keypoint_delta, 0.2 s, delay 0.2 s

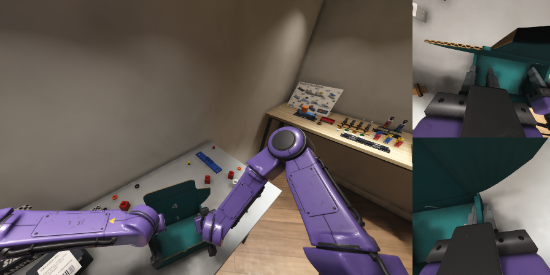R -18 656 300, -22 80 55, 93 0 37, 13. L -192 577 216, -12 94 31, 93 0 36, 26. Base. Camera 684, 0 58 81, 100 0 0

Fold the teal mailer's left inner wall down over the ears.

R488500472509501502484501493 L493496469499502494500502491
